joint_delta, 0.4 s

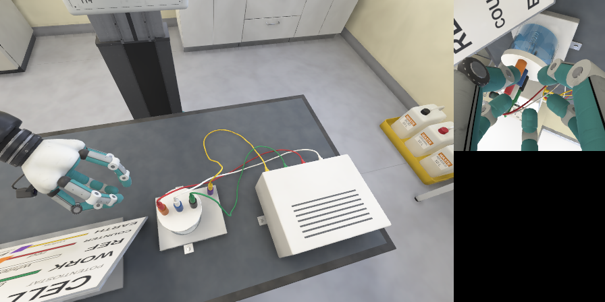R joints 20 47 99 -114 -50 -23, 656 -27 1018, 33 62 -71, -70 66 26, 39, tips 0 -28 147, 26 -9 146, 16 22 147, -16 22 146, -26 -9 146. Torso joints 835. Base. Camera 853 133 1444, -48 18 -86, 25 97 6

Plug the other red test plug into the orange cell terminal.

R511414572482488514534t500482500i517494500m511515500r489515500l483495500 B500500500
